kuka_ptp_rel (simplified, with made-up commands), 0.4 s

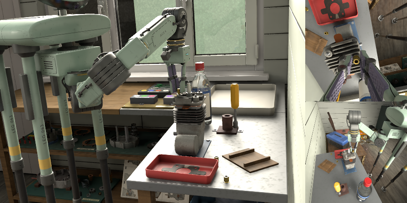R joints 29 109 -58 117 123 -108 2, 511 199 235, 0 0 -100, -99 -12 0, 19. Torso joints 614. Base. Camera 1313 -813 536, -65 71 -26, 75 66 -8

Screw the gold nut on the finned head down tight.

PTP_REL {A1 -0.09, A2 -0.18, A3 -0.02, A4 -0.12, A5 -0.40, A6 -0.07, A7 -47.84}
